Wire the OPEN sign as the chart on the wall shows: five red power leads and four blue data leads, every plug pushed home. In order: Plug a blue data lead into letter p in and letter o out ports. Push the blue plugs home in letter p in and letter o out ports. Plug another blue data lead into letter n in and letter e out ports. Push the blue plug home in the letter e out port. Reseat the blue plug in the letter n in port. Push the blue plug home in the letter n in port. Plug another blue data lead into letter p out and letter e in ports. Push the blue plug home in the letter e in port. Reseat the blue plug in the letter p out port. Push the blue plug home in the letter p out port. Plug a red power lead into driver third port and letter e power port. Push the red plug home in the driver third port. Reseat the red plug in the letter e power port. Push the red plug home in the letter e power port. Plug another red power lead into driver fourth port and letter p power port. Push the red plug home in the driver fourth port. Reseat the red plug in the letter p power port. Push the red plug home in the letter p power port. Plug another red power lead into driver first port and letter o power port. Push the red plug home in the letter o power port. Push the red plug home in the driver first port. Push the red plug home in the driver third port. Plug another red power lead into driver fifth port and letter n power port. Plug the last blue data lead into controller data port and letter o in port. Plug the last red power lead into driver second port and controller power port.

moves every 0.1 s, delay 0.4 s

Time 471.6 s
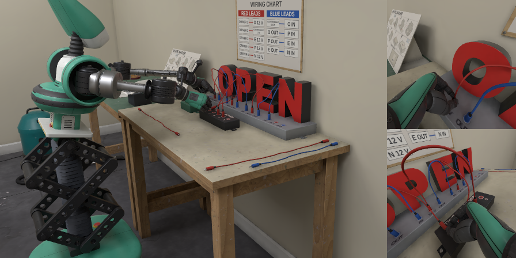C518 R510626730540564566584502446000t515542624i517553625m506544568r490541561l479540555e468584629 L517624788571570497496501400000t517462624i516445625m507457568r490459561l478460554e399588780

hold
L500506500t499493498i501506498m500500501l500500501
Rt500500499i499500500m500500501r500500501l500499501 L500500500t499497499i500502499
Rt500493500i499506500m500500504r500499503l500499503 L501499500t500501500i500499500m500500499l500500499
R500498500499501500500t500489500i499510500m500500505r500499505l500499504 L499499500m500500499l500500499
R499493500498502501500t500490501i499510501m500500502 L495496500499501500500t501502500i500498500
R500488501497503502500m500500502 L489491500t501502500i500498500
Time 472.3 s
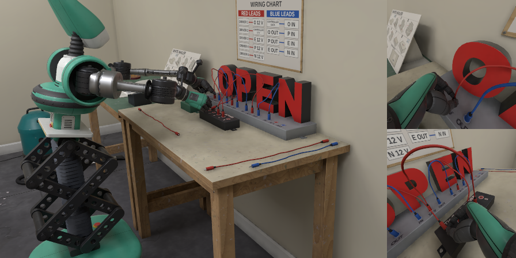C518 R510627730540564566584502446000t515542624i517553625m506544568r490541561l479540555e468584629 L517623788571570497496501400000t517462624i516445625m507457568r490459561l478460555e399588781

R504483504494506504500i499503500 L478483500500503500500t500506500i499495500m500500501l500500501
R509481508491508507500 L469477499500505500500t499507500i499493500m500500502r500500502l501501502
R512484511490509508500m500500501 L463476498500507500500t498506500i499494500m499499504l501501504e466490530
R514490512490510508500t500501500 L461478497500509500500r500500502l501501503e463490528
R516494513491509507500 L461481495500511501500m500500502r500500502l500501502e460492525
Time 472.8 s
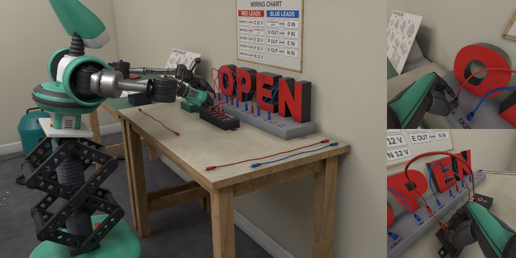C518 R510623730541567562582502443008t515531624i516564626m506544573r490540565l478539559e468583631 L514620788570571496494500400001t518465625i516442625m507456567r490459561l478460554e397587783

R516497513491508507500 L460484493499512501500t499500500i500499500m500500502r500500502l500500502e459493522
R517500513492508506500 L459487491499512500500m500500502r500500502e458495519
R517501513493507505500 L460489491499512500500e458494516
R514500511495505503500 L467492492500510500500m500500502r500501501
R510501507496503502500 L475494494500507500500
